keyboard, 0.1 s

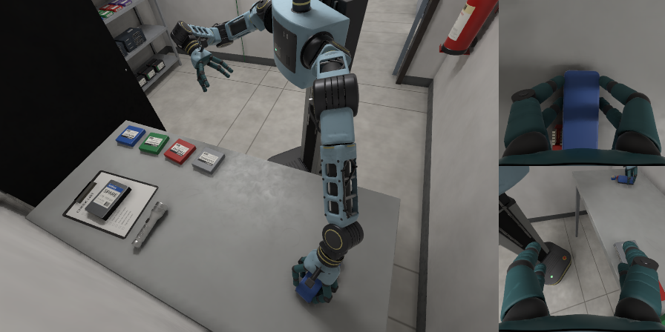R -194 525 841, 55 63 -55, -65 -9 -76, 112, tips 19 -66 131, 19 66 131, -19 66 131, -19 -66 131. L 79 728 111, -31 89 -33, -73 0 68, 45, tips 19 30 131, 19 -31 131, -19 -31 131, -19 30 131. Camera 753, -10 80 59, 99 12 0

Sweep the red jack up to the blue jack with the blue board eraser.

L> x15
